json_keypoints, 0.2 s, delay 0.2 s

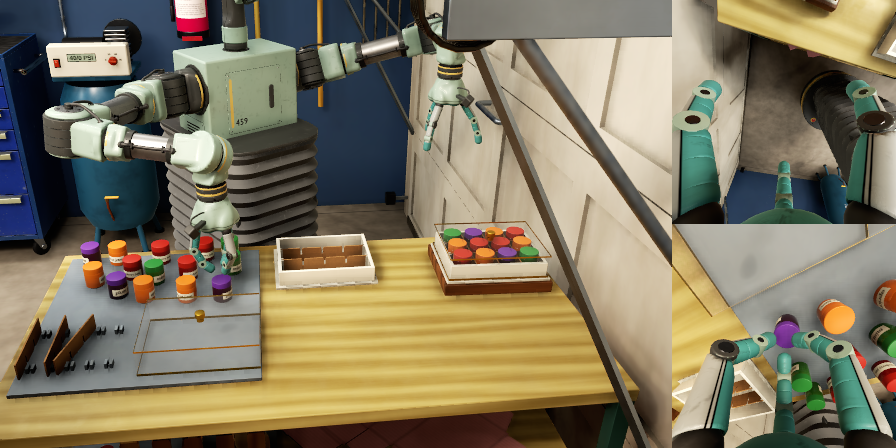R 476 -335 94, 4 0 -100, -100 -5 -4, 21, tips 0 -19 147, 16 10 147, -16 9 147. L 490 306 235, 0 0 -100, 22 -98 0, 142, tips 0 82 147, 71 -41 147, -71 -41 147. Base. Camera 1525 -884 769, -69 56 -45, 63 78 0
{"right": {"points": [471.0, -335.2, 214.1, 496.8, -333.5, 95.1, 455.7, -335.6, 93.3], "thumb": [0.0, -18.9, 146.6], "index": [15.7, 9.6, 147.0], "middle": [-15.7, 9.5, 146.7]}, "left": {"points": [489.8, 306.4, 354.7, 507.0, 227.1, 234.8, 472.0, 385.4, 234.7], "thumb": [0.0, 82.0, 146.6], "index": [71.1, -41.0, 146.5], "middle": [-71.1, -41.1, 146.5]}, "base": [0.0, 0.0, 0.000]}

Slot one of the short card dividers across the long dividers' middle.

{"right": {"points": [452.5, -453.7, 214.8, 476.0, -446.4, 95.5, 436.7, -459.7, 94.2], "thumb": [0.0, -19.0, 146.6], "index": [15.9, 9.8, 147.0], "middle": [-16.0, 9.8, 146.8]}, "left": {"points": [489.8, 306.3, 354.8, 507.0, 226.9, 235.0, 472.0, 385.1, 234.7]}, "base": [0.1, 0.0, 0.000]}
